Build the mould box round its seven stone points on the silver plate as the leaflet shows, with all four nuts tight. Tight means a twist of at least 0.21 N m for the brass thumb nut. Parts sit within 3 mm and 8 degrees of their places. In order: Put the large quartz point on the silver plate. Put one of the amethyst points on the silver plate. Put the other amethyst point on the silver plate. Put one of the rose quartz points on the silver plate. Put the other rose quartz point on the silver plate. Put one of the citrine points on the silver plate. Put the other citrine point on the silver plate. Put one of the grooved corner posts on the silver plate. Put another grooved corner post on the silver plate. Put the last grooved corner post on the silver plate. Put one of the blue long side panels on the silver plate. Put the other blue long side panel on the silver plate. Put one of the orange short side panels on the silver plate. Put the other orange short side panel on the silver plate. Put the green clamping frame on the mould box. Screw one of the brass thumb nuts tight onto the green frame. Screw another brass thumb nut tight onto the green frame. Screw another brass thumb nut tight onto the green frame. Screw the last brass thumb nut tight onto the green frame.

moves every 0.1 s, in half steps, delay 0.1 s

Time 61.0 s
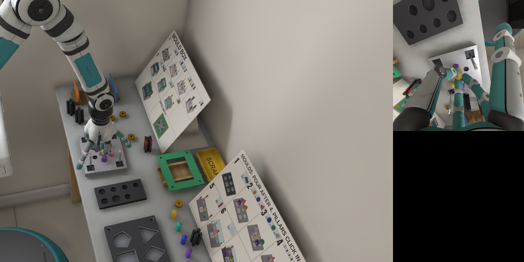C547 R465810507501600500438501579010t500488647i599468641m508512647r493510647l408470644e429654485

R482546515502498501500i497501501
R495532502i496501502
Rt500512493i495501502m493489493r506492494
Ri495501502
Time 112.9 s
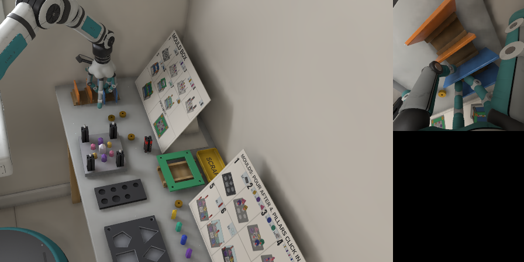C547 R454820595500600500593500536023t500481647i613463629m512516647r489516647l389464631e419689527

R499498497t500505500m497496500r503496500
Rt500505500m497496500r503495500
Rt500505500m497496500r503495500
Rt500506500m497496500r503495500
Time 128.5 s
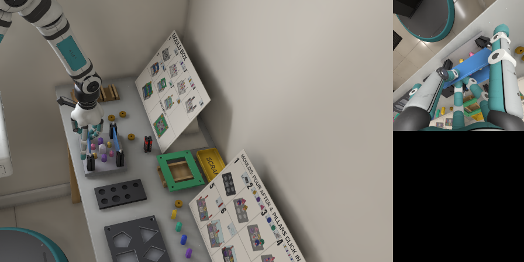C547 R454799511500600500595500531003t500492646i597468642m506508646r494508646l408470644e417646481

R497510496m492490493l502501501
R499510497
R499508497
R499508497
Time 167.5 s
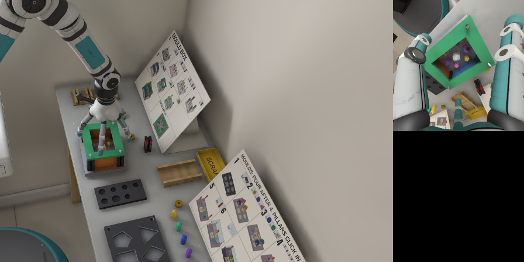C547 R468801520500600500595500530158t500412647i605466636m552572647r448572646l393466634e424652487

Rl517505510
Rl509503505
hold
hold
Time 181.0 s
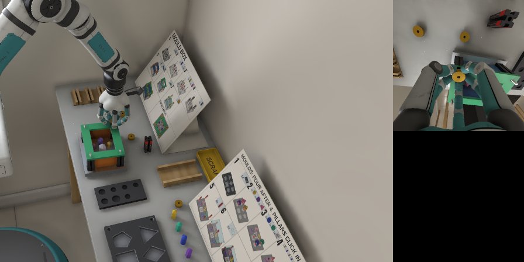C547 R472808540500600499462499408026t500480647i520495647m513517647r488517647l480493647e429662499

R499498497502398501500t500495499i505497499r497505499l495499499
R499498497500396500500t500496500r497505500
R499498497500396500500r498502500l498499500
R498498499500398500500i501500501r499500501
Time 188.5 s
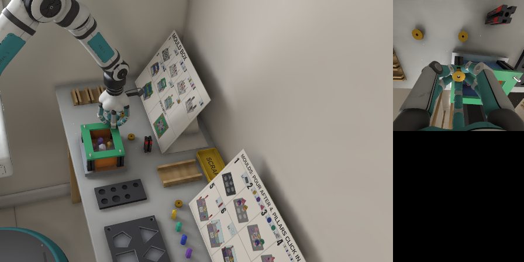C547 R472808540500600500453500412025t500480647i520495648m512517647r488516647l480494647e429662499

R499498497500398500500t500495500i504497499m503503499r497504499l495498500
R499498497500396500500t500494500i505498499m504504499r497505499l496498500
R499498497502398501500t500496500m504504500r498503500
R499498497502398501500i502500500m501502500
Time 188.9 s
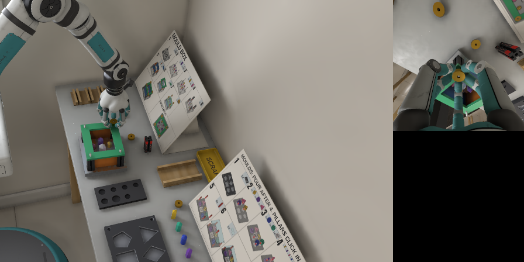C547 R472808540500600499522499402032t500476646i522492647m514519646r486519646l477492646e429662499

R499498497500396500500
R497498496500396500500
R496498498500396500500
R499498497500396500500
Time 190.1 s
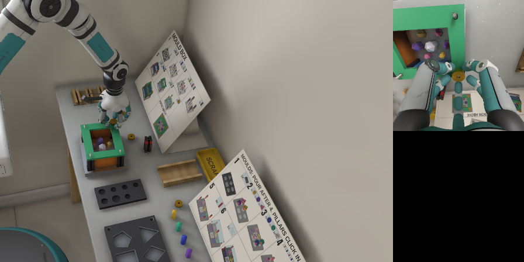C547 R472808540500600500556500583036t500474646i525492647m515521646r485521646l476492646e429662499

R499498497500396500500
R499498497500396500500
R499498497500398500500
R499498497500398500500
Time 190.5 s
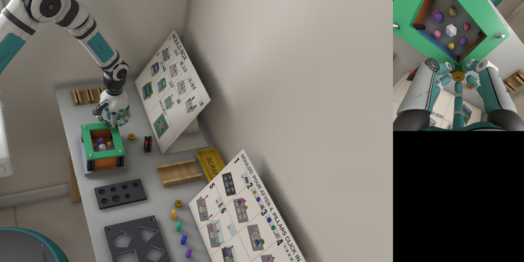C547 R472808540500600500481500598036t500474646i525492647m515521646r485521646l476492646e429662499

R499498497500396500500
R499498497500396500500
R499498497500396500500
R498498499500398500500
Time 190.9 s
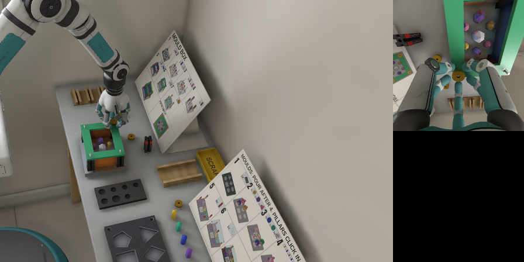C547 R472808540500600500412500548036t500474646i525492647m515521646r485521646l476492646e429662499

R498498499500398500500
R499498497500396500500
R499498497500396500500
R499498497500424500500
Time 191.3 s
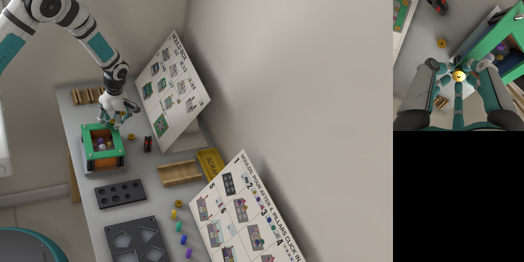C547 R472808540500600500402500482036t500474646i525492647m515521646r485521646l476492646e429662499

R499498497502466501500
hold
hold
Rt500499500m501501500
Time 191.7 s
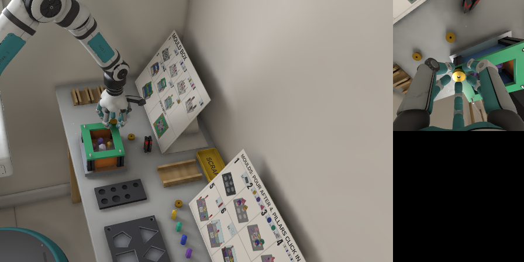C547 R472808540500600500414500450036t500474646i525492647m515521646r485521646l476492646e429662499

Rt500503500i496501500m499498500r502497500l503501500
Rt500504500i495501500m498497500r503496500l504502500
R499496497500502500500l504502500
R499496497500508500500t500504501i495502500m498497501r503496500l504502500
R499498497500522500500t500504501i495502500m498497501r503496500l504502500
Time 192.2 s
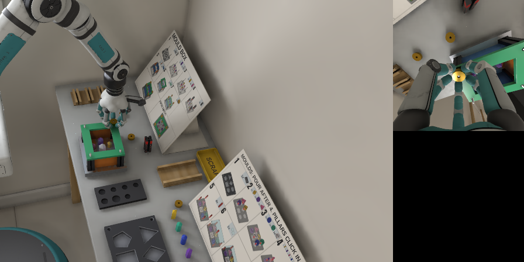C547 R472808540499600500413500451029t500478646i520493647m514519646r487517647l480493646e429662499

R499498497500542500500t500504500i495502500m497497500r500499500l505501500
R499500497500570500500t500504500i500500499m497495500l503500500
R497500496500594500500t500500499m496495500l500499500
R496500498500604500500t500504498i493503497m497496498r504494497l505501497
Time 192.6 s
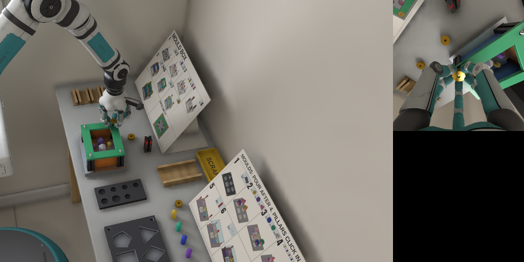C547 R473807540500600500402500480025t500481647i519493648m512517647r488517647l482495647e429662499

R498500499500606500500t500508496i487505495m494493495r508490495l511503495
R499500497500608500500t500512494i483507492m492490491r510487492l516505491
R499498497500608500500l515504492
R498498499500606500500m491489492
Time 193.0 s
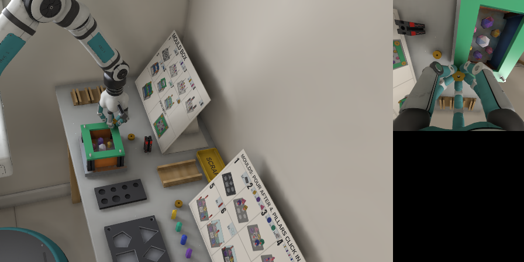C547 R472808540500600500424500564022t500482647i518493647m511515646r489515647l482495647e429662499

R498498499500606500500
R498498499500608500500l515502492
R498498499500608500500
R498498499500606500500
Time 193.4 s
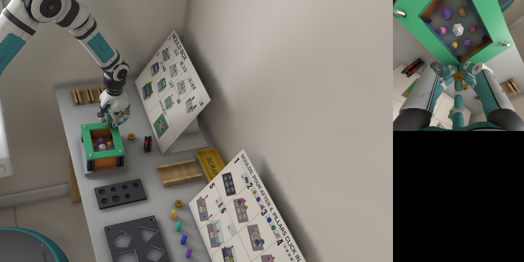C547 R472808540500600500483500599022t500482646i518493647m511515646r489515647l482495647e429662499

R498498499500606500500
R498498499500608500500
R498498499500608500500
R498498499501606498500
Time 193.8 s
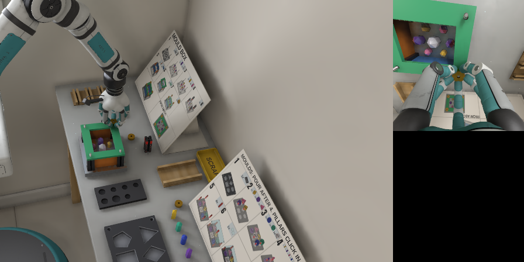C547 R472808540500600499560500580022t500482646i517493647m511515646r488515647l482495647e429662499

R498498499501606498500
R498498499502606501500
R499498497502608501500
R499498497500608500500
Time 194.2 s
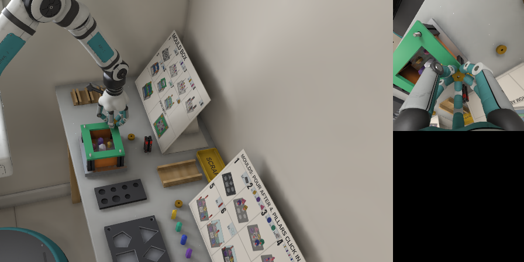C547 R472808540500600500599500513022t500482646i517493647m511515646r488515647l482495647e429662499

R498498499500606500500
R498498499500606500500
R499498497501608498500
R499498497501608498500m492489493l515501492
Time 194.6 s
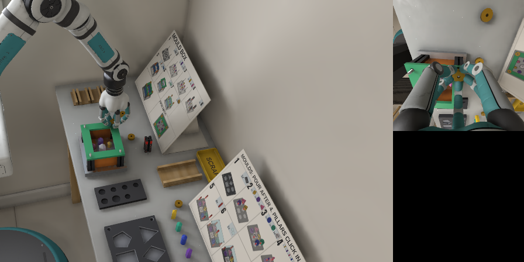C547 R472808540500600500578500438022t500482646i517493647m511515646r488515647l482495647e429662499

R499498497500606500500
R499498497500606500500
R499498497500606500500
R499498497500606500500
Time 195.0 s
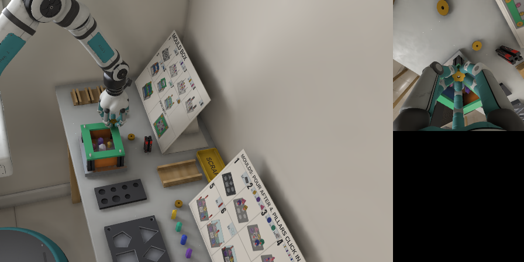C547 R472808540500600500499500400022t500482646i518493647m511515646r488515647l482495646e429662499

R499498497500600500500
R499498497500564500500
Rt500509495i485508491r509488492
hold
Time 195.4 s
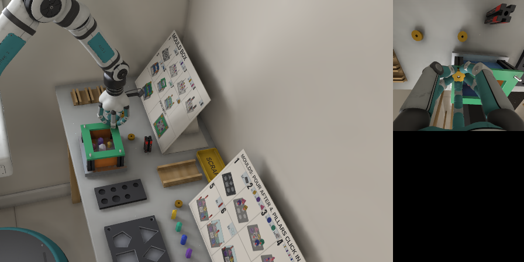C547 R472808540500600500446500416022t500482646i517493647m511515646r488515647l482495646e429662499

hold
Rt500505498i492504496m496495497r505494496l508500496
R499498497500496500500t500500501i500499500m500499500r501500500l500501500
R499498497500488500500t500499500m501500500r500501500l499500500
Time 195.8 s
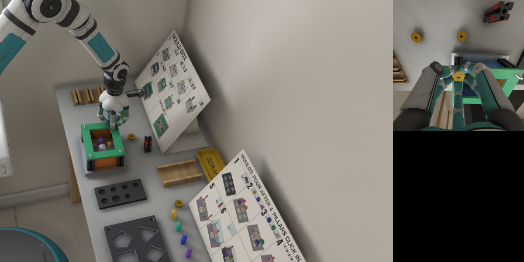C547 R472808540500600500445500417022t500482646i518493647m511515646r488515647l482495647e429662499

R498500499500476500500i501500500m501501500r500501500
R498500499500444500500t500499499l500500499
R499498497500414500500i501500499m501501499r500501499l499500499
R499498497500400500500t500495499i505498499m503503499r498504499l495498499
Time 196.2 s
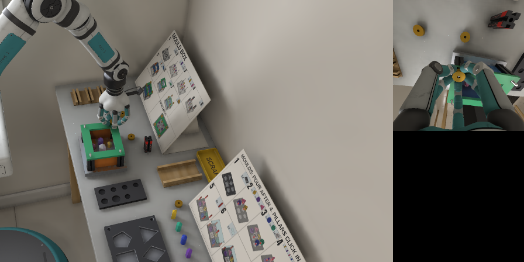C547 R472808540500600499473499404027t500480647i519493648m512518647r487517647l481495647e429663499

R499498497502396501500t500494499m504504499r497504499l494497500
R499498497502396501500t500496500i504499500m503504500r498503500l494498500
R499498497500398500500m501501501l498499501
R499498497500396500500
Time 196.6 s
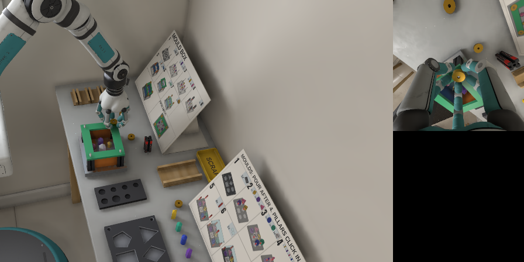C547 R472808540500600500540500408035t500474646i523491647m515521646r485520646l476492646e429663499

R499498497500396500500
R499498497502398501500
R499498497502398501500
R499498497500396500500
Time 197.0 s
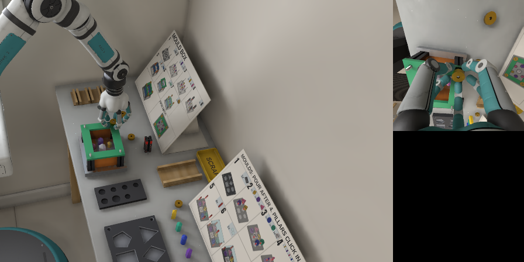C547 R472808540500600500593500463035t500475646i524492647m515521647r485520646l475492647e429663499

R499498497500396500500
R498498499500396500500
R499498497500396500500
R499498497500396500500
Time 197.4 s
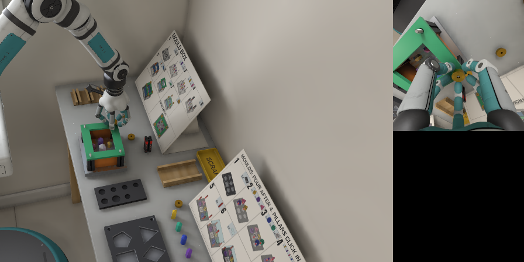C547 R472808540500600500592500539035t500475646i524492647m515520647r485520646l475492647e429663499

R499498497500398500500
R498498499500398500500
R496498498500396500500
R499498497502396501500
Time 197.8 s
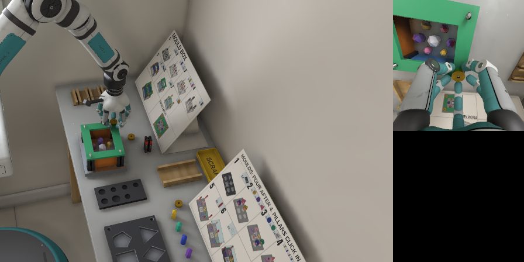C547 R472808540500600500538500592035t500475646i524492647m515520647r485520646l475492647e429663499

R499498497502398501500
R499498497500398500500
R499498497500396500500
R499498497500396500500
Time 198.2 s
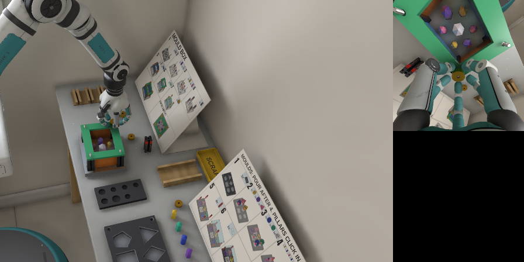C547 R472808540500600500463500593035t500475646i524492647m515520647r485520646l475492647e429663499

R499498497501396498500
R499498497501396498500
R499496497500398500500
R498496499500398500500
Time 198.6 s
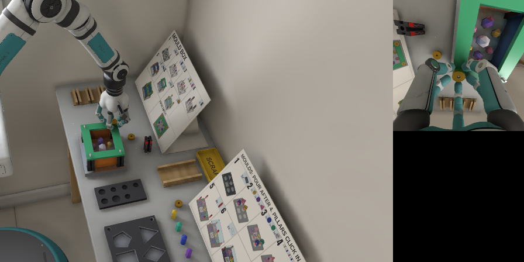C547 R472808540500600500408500539035t500475646i524492647m515520647r485520646l475492647e429662499

R498498499500396500500
R497498496500396500500
R499498497500424500500
R499498497500466500500
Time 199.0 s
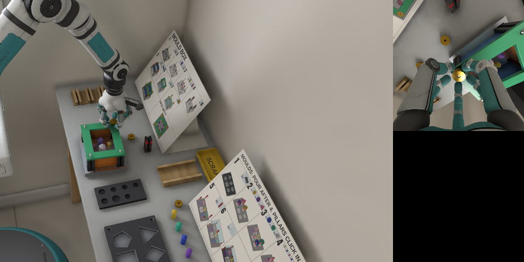C547 R472808540500600500407500463035t500475646i524492647m515520647r485520646l475492647e429662499

hold
hold
Rt500501500i498501500m498498500r501499500l503501500
R499498497502502501500t500504500i495502500m497496500r503497500l505502500
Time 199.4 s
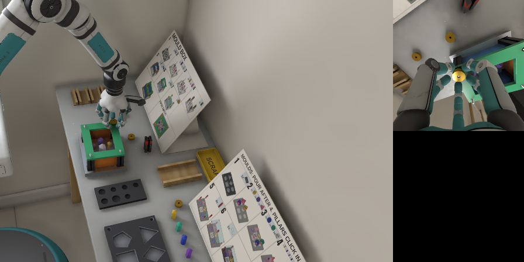C547 R472808540500600499414500450035t500475646i524492647m515520647r485520646l475492647e429662499

R499498497502504501500t500504500m497496500l505502500
R499498497500508500500t500504500i495502499m496495499r503496500l506502499
R499498497500522500500t500504500i495502499m496495499r503496500l506501499
R499498497500542500500t500504500i497501500m498497500r503496500l505501500
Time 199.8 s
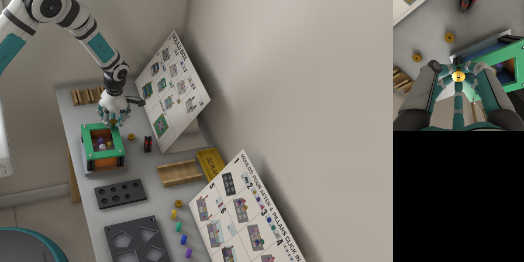C547 R472808540500600500411500454026t500479646i519493647m512516647r488517646l481494647e429662499

R499498497500570500500t500500499i499501499m499499499r500499499l501500499
R498498499500594500500t500504497i494503496m495494496r503495496l506502496
R499500497500604500500t500507496i488505493m492490493r506491494l511503493
R499498497500606500500t500510495i486506492m490488492r508489493l514504492
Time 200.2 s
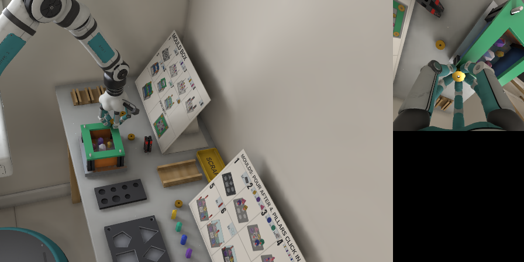C547 R472808540499600500402499520024t500480646i518493646m512515647r489516646l482495646e429663499

R499496497500606500500t500509496
R499496497500606500500r507489494
R498496499498608499500m492489493
R498496499498608499500l514503493
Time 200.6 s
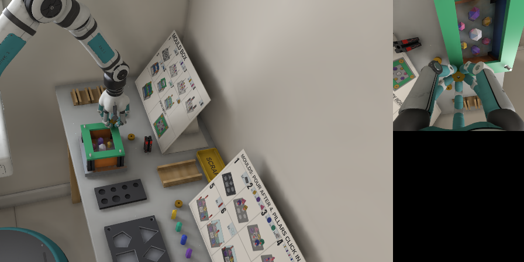C547 R472808540500600500446500584022t500480646i518493646m511515646r489516646l482495646e429663499

R499498497500606500500i488506493
R499498497501606498500
R499496497500608500500
R499498497500608500500
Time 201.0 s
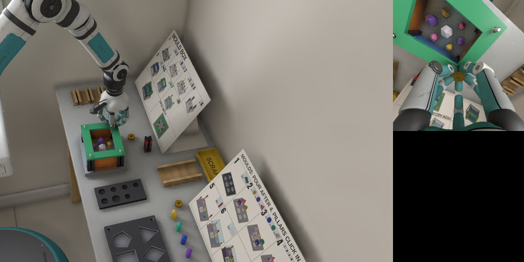C547 R472808540500600500513500599022t500480646i517493646m511515646r489516646l482495646e429663499

R499498497500606500500
R498496499500606500500
R498498499500606500500
R499498497501606498500
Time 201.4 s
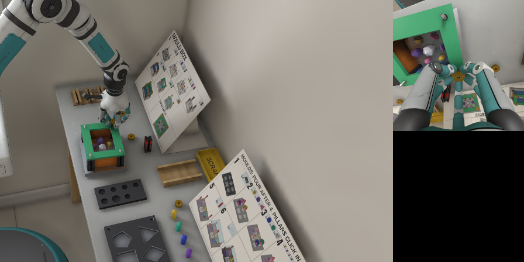C547 R472808540500600499586500551022t500480646i517493646m511515646r489516646l482495646e429663499

R499498497501608498500
R498498499502608501500i488507494r506489494l514502493
R498498499502606501500
R498498499500606500500
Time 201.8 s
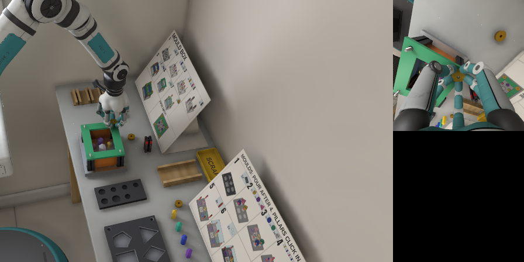C547 R472808540500600500599500483022t500481646i517494646m511515646r489516646l482495646e429663499

R498498499500608500500
R499498497500608500500
R499498497500606500500
R498498499501606498500
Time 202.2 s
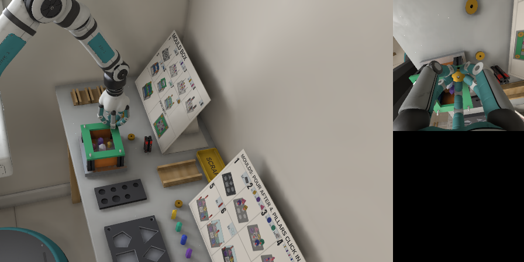C547 R472808540500600500547500412022t500481646i517494646m510515646r489516646l482494646e429663499

R498498499501608498500
R498498499500608500500
R498498499500606500500
R498498499500598500500i488506493r506488493l514504492
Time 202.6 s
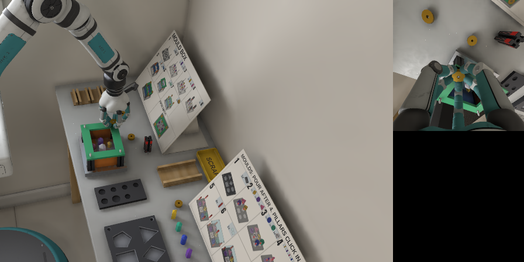C547 R472808540500600500479500402022t500481646i517494646m511515646r489516646l482494646e429663499

R498498499500562500500
hold
R498498499501504498500
hold
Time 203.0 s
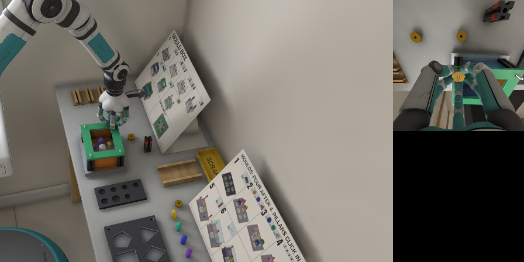C547 R472808540500600500444499417022t500481646i518494647m511515646r489516646l482495646e429663499

hold
Rt500506497i491505495m494491495r504491495l510502495
R499498497500494500500t500502499i497502498m498497498r502497498l504501498
R499498497500486500500t500499500i501500500m500501500r500501500l499500500
R498498499502474501500
